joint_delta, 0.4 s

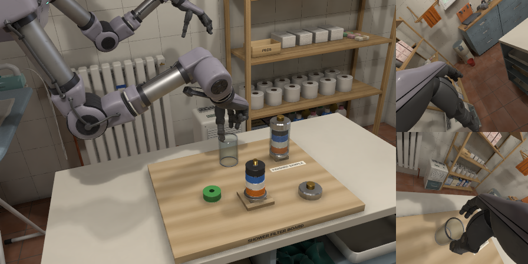R joints 11 -6 101 20 -85 -42, 505 -165 132, 0 0 -100, 71 71 -1, 66, tips 15 7 124, 24 88 126, 5 88 125, -11 40 66, -27 38 59. L joints 29 27 96 26 -87 3, 592 425 295, 0 0 -100, -100 0 0, 96, tips 15 12 123, 26 -105 124, 5 -106 125, -16 -106 122, -40 -102 103. Torso joints 793. Base. Camera 212 -986 593, 21 86 -47, 96 -28 -8

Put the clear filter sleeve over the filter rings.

R492504461506545484485t500508500i500492500m500491500r500500500l500500499 B500500500
